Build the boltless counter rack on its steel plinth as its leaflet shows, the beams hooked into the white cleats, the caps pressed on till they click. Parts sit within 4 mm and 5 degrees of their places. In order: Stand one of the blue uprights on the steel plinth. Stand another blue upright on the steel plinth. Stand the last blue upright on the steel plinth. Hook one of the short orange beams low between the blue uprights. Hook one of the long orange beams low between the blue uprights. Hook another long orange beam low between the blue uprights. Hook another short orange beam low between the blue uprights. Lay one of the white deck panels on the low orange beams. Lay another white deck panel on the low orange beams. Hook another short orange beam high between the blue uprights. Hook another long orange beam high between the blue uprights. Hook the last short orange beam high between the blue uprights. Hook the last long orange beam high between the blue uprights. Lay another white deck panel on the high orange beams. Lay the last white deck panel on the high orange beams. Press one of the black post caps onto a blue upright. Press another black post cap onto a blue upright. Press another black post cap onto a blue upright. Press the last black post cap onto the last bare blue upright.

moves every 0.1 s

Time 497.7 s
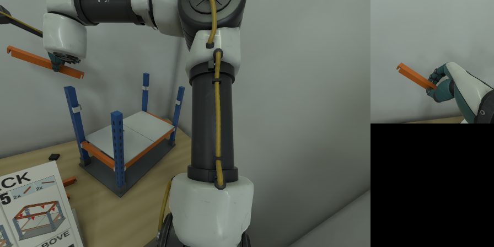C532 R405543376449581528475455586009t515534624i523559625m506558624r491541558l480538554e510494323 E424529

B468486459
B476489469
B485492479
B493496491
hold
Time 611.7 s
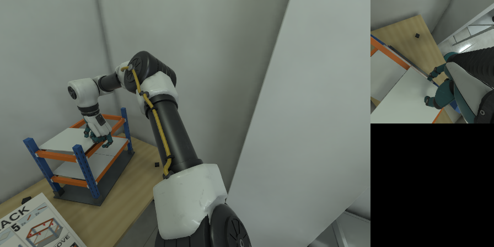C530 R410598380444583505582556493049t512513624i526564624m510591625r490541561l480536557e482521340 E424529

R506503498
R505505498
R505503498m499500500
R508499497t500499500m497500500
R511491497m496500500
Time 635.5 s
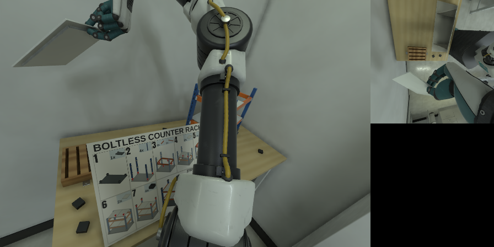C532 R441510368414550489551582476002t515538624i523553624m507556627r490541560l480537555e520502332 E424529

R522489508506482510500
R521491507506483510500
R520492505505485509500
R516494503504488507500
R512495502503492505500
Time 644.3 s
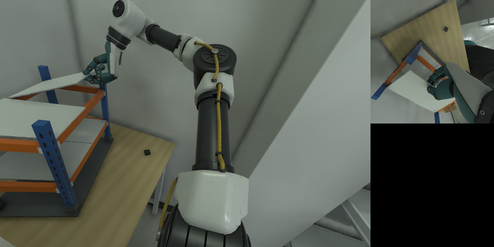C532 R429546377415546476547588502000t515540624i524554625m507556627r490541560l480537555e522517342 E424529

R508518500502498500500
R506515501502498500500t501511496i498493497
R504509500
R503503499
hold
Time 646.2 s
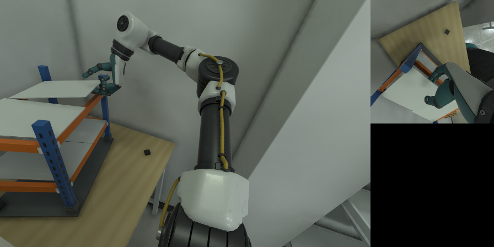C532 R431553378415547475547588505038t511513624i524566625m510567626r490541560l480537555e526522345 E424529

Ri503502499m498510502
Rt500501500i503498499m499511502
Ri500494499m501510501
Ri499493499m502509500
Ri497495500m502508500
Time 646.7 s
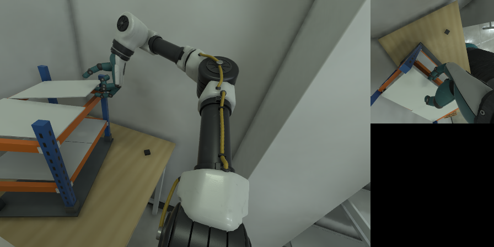C532 R431553378415547475547588505044t511514624i526565624m510581628r490541560l480537555e526522345 E424529

Ri497496501m501507500
Ri497496500
Ri497497500
Ri498498499
R500499498501500497500i500502499
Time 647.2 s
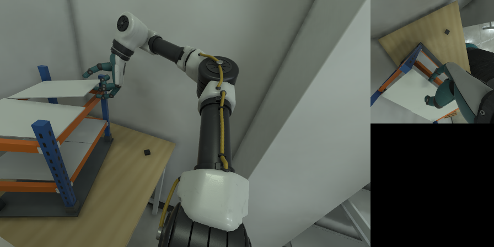C532 R431553378415547475547588505046t511514624i522562625m511588628r490541560l480537555e526522345 E424529

R500501498502500493500i503505500
R499502498504500488500i503504500
R499503498504500485500i503503500
R498503498504500484500i502499499
R498504498504500484500i501495499
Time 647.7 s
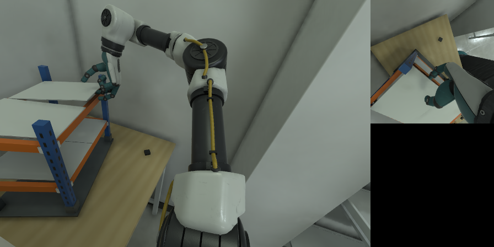C532 R431556378427565478565575509049t511514624i526568625m511588628r490541560l480537555e516515341 E424529

R497504498504500484500i499491498
R498504497504500485500i497492499
R498504497504500487500i496493499
R500503498503500489500i497496500
R501502499502500492500i498500501
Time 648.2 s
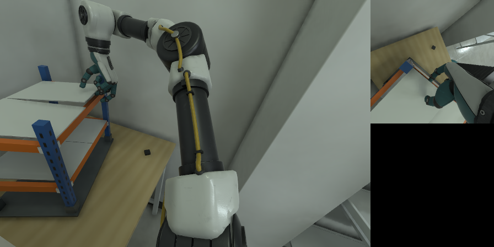C532 R431560377444581482580558513044t511514624i522560624m511588628r490541560l480537555e504510337 E424529

R503501499502500495500i499504501
R505502498i501506501
R506503498i503505500
R505504499500500500500i503504500
R504505499t500499500i501500500m497502499
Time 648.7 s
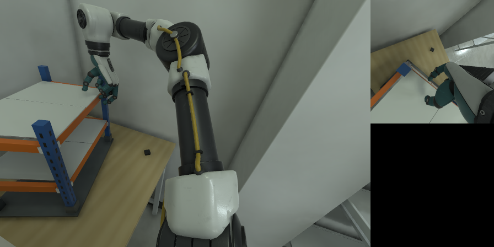C532 R432562378446583483582556514048t511514624i525567625m511588628r490541560l480537555e503510337 E424529

R506501499t500498500i498498500m496503498
R510495499i497497500m495503498
R512487499t500498500m496501498
R512483499
R510481500i499499500m499500499
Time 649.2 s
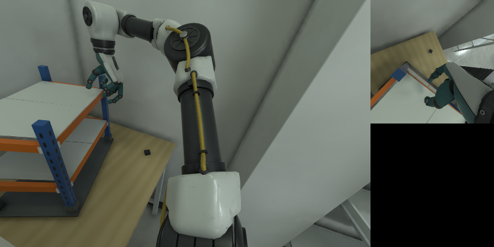C532 R436559378446583483582556514050t511512624i522564625m504590626r490541560l480537555e507510337 E424529

R510480500
R508485499
R505490498
hold
hold
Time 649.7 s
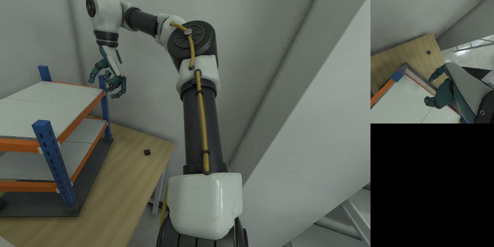C532 R439554378446583483582556514050t511512624i521563625m504591625r490541560l480537555e508509337 E424529

R501498499
hold
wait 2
R506507503501500498500t504506500i503509500m502491500r500499506l499503504
R511516508502500495500m502488500
R516527513503499492500t503506500m501488500
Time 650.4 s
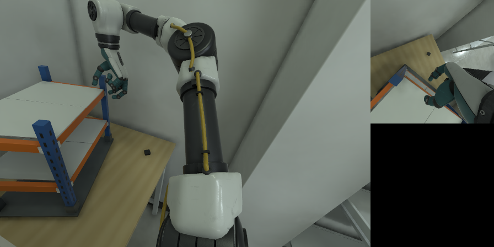C532 R440557380449584484583553515046t514516624i523570625m506583625r490540565l479539558e509510338 E424529

R520533516504498490500t501505500m500490500
R524537518505498489500t501509499i500496499m500498499r500500499
R526537519506498488500t500502500i500501500m500496500r499500500
R525534517506497489500t501509499i499496500m500495499r500500499l501500499
R523531514505497490500t500498501i500503501m500497501r500500501l501500500
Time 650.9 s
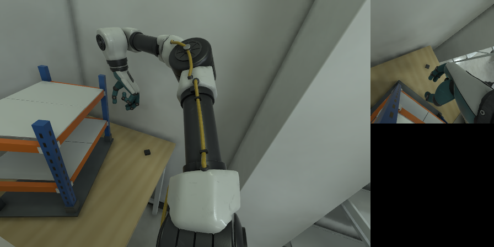C532 R452575389465593489591537521034t515523624i524571625m506573625r490540566l479539559e510516342 E424529

R519523511503498492500m500499500
R514516507502499494500
R508507504502499497500
R504502500
R502499499
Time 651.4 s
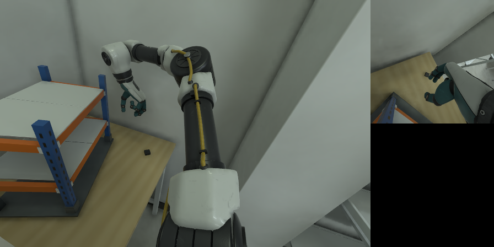C532 R458583393473596492593528525036t515522625i524573626m506572625r490540566l479539559e511520344 E424529

hold
hold
hold
hold
B500504500
B500516499
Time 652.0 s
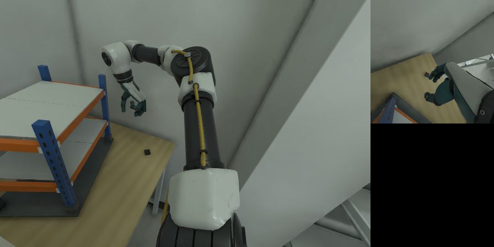C532 R458583393473596492593528525036t515521625i524573626m506572625r490540566l479539559e511520343 E424529

B500529497
B501535497
B501529498
B500515499
hold
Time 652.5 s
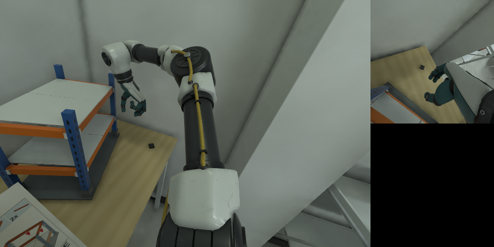C531 R458582394473596493593528525036t515521625i524573626m506572625r490540566l479539559e512520346 E424529

R504504507499500500500
hold
hold
hold
hold
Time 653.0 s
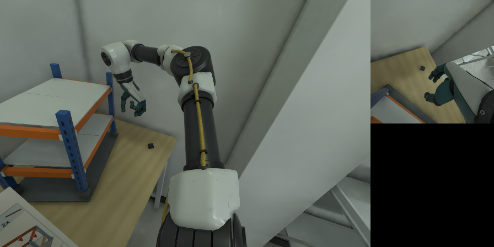C532 R458583393473596492593528525036t515521625i524573626m506572625r490540566l479539559e511520344 E424529

hold
hold
hold
hold
R507508501501499498500
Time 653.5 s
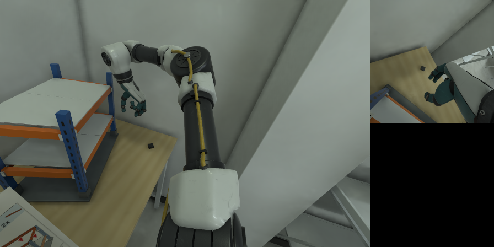C532 R458583393473596492593528525036t515521625i524573626m506572625r490540566l479539559e511520344 E424529

R514521506502498495500
R522535510503497492500
R526542511504496491500
R530547511504495490500
R532547510504494490500
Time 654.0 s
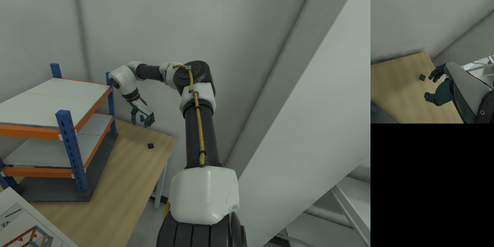C532 R469602399487599496594514532036t515521625i524573626m506572625r490540566l479539559e514528347 E424529

R532545508504493490500
R529541506504493491500
R524532504503495493500
R518522502502496495500
R510511500
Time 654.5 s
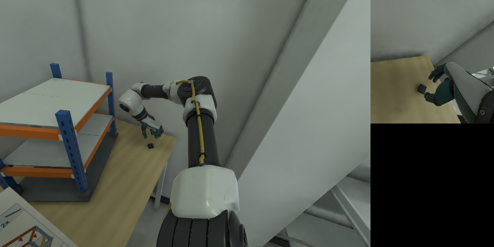C532 R480619402499600500591501540036t515521625i524573626m506572625r490540566l479539559e518537350 E424529

R505504499
hold
hold
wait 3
R501507498
R501515497500499499500
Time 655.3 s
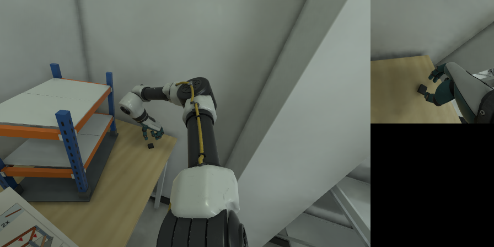C532 R481621402499600500591501541036t515521625i524573626m506572625r490540566l479539559e518538350 E424529

R502520498
R501518498
R501516498
R501513498
R501510499
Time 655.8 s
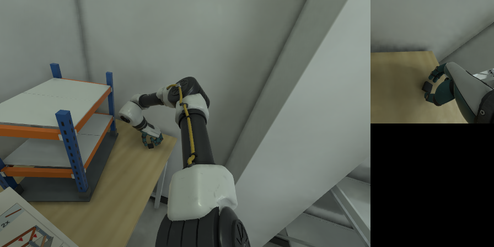C532 R481631402501600500591500542036t515521625i524573626m506572625r490540566l479539559e512539350 E424529

R501508499
R501505498
hold
R501499498
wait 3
Rt500499500
Rt500499499
hold
hold
